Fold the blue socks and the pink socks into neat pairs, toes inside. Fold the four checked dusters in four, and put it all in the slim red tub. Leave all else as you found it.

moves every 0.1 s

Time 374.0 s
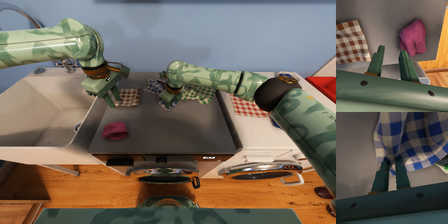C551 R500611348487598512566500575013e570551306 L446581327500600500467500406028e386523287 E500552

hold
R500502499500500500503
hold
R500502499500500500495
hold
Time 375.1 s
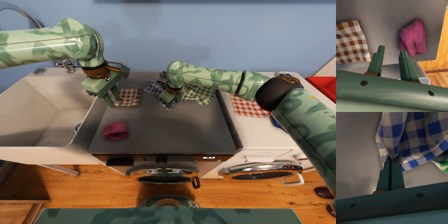C552 R500610346487598512566500575002e571550306 L446581327501600499467500406028e386523287 E500552

R503486480500499500500
R503483474500498500500
R505488470499497500500
R507495468499496500500
R508498467500495500500
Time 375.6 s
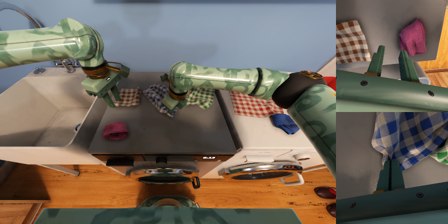C552 R503605332486598512563500578002e579546305 L446581327501600499467500406028e386523287 E500552

R508498466500495500500
R507497466499495499500
R507498466499495499500
R507498466499495500500
R508498467500495500500
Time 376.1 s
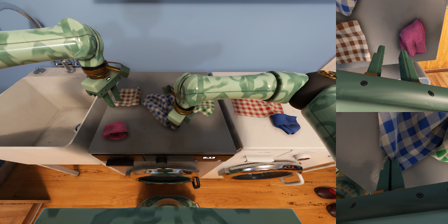C552 R506604314485598510555500583002e586545303 L446581327501600499467500406028e386523287 E500552

R507498470500495500500
R506499475
R504499482499498499500
R502499488499498499500
R501500493500498500500
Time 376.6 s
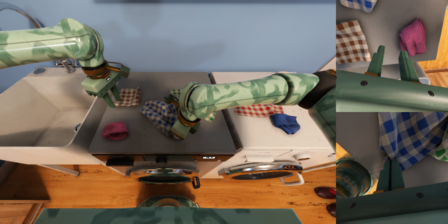C552 R508603304485598509551500586002e589543302 L446581327501600500467500406028e386523287 E500552

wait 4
R500499500
hold
R499499500
hold
R500499500
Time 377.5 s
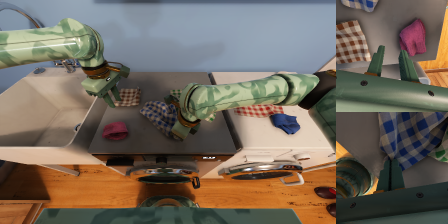C552 R508603304484598509551500586002e589544301 L446581327500600500467500406028e386523287 E500552

hold
hold
hold
L506504501499501498500
L512508502498503495500
L518513503497506493500
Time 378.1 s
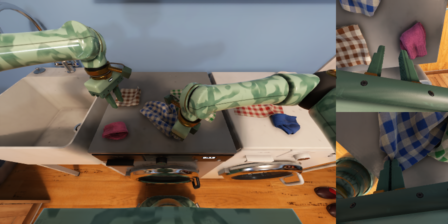C552 R508603304484598509551500586002e589544301 L448583328504600498465499406028e387525288 E500552

L522516504496507491500
L525517504496507489500
L525517504496507489500
L522515503496506491500
L518513503497505492500
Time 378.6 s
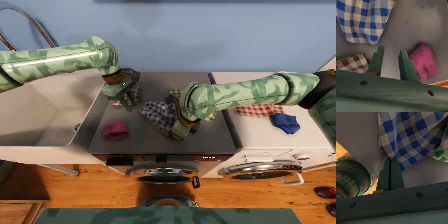C552 R508603304484598509551500586002e589544301 L461592330520597488453499412028e392534293 E500552

L513509502498504494500
L509506501499503496500
hold
L502500500500500499500
hold
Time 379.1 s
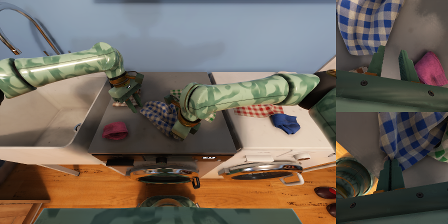C552 R508603304484598509551500586002e589544301 L465595331525596485449500414028e394538295 E500552

hold
L503501512501499502500
L507503525503498505500e521495513
L509504531503498506500e526494515
L508504531504498506500
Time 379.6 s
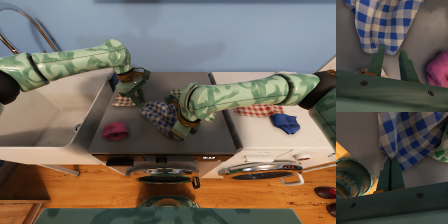C552 R508603304484598509551500586002e589544301 L468596341520597488451499413028e401537299 E500552

L507504530504498506500
L507503528504498506500
L505502518
L502500507
hold
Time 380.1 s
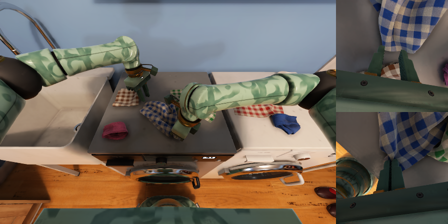C552 R508603304484598509551500586002e589544301 L470597350514599492453500412028e412537303 E500552

hold
hold
L500504497500497501500
L499510494500494501500
L498515491500492500500
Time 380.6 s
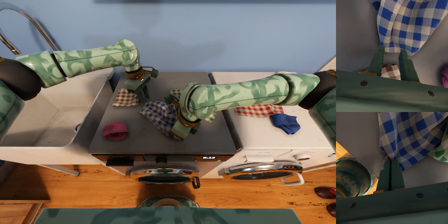C552 R508603304484598509551500586002e589544301 L470600349513599493458500409028e411537303 E500552

L498518489500490500500
L498518490500491500500
L499515492500493500500
L500511495500495500500
L500507498500498500500
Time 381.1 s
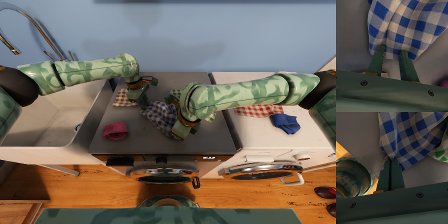C552 R508603304484598509551500586002e589544301 L469608345514599495470500405028e407541302 E500552

L500505499
L500504499
hold
L500501500
hold
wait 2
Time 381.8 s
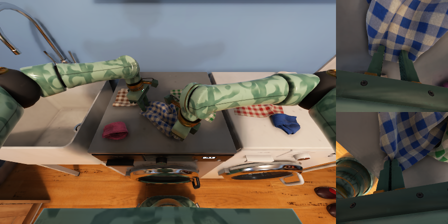C551 R508603304484598509551500586002e589544302 L469610345514599495470500405028e407542302 E500552

L500501499500500500491
hold
L500502500
hold
hold
L500502499500500500494
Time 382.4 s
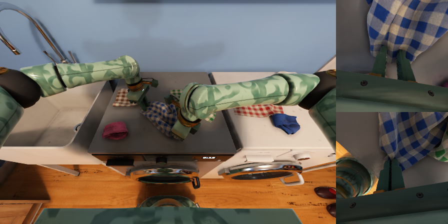C551 R508603304484598509551500586002e589544302 L469610345514599495470500405019e407542302 E500552

hold
hold
hold
L499502499500500500495
hold
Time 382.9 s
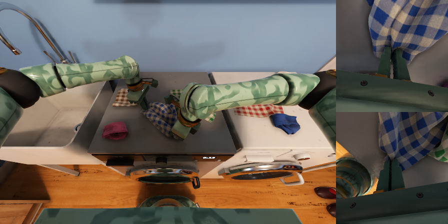C551 R508603304484598509551500586002e589544301 L469610345515599496470501405007e407542302 E500552

hold
hold
L500502500499500501495
hold
L500503499
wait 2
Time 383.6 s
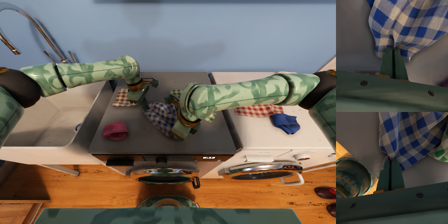C551 R508603304484598509551500586002e589544302 L469610345514599496470500405002e408542302 E500552

hold
R502495500 L499495496
R505489500 L498486493
R507482499 L497475490
R509478498 L498468487
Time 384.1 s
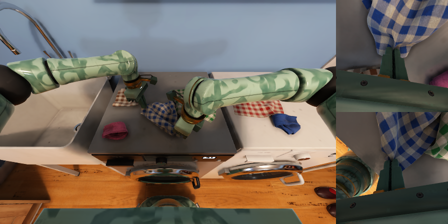C552 R511598304484598509551500586002e591540301 L468602342514599496470500405002e405539301 E500552

R510477499 L497465487
R510476500 L497465486e490476494
R509476501500497500500 L496467485499498499500e488477492
R508475501500494500500 L496468483499495498500
R507475502500491500500 L494470481499492498500
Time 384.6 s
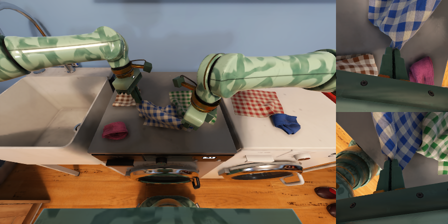C552 R516585304483598508546500589002e597532298 L467585334516599496475500403002e399527297 E500552

R506474504500489500500 L493471479499490498500
R506474505500488500500 L493472479499490497500
R506474504500488500500e505493496 L494472479499489497500
R505474504500488500500 L494472479499489497500
R506475504500488501500 L493473480499489497500
